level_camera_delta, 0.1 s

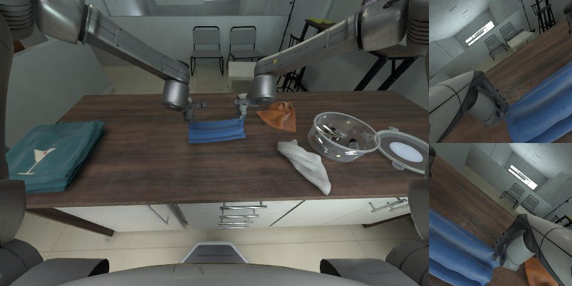R 120 436 555, -4 100 7, -15 -8 99, 0, tips 16 35 134, 25 50 134, 5 50 135, -11 51 132. L -110 436 526, 3 100 8, 9 8 -99, 0, tips 16 -36 133, 25 -50 134, 5 -51 135, -11 -52 132. Base. Head 0 49. Camera 1379, 0 75 66, 100 0 0

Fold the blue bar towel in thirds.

R500497500t505539481i493479489m500489493r500501500 L500496500t505461481i493521489m500511493r500500500 B500500500 E500500
